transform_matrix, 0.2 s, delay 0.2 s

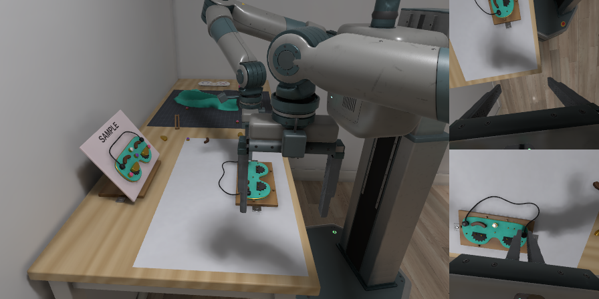R 421 -3 52, 0 0 -100, -21 -98 0, 15. L 457 424 183, 0 0 -100, -97 24 0, 128. Base. Camera 621 823 516, -13 -88 -47, -99 15 0
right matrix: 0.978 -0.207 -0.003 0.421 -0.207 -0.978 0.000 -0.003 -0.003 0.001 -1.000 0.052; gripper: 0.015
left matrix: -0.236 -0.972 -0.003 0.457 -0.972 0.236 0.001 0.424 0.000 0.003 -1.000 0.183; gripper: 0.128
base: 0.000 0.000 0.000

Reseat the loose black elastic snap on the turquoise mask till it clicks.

right matrix: 0.978 -0.208 -0.002 0.421 -0.208 -0.978 0.000 -0.003 -0.002 0.001 -1.000 0.046; gripper: 0.000
left matrix: -0.236 -0.972 -0.003 0.457 -0.972 0.236 0.002 0.424 -0.001 0.003 -1.000 0.183
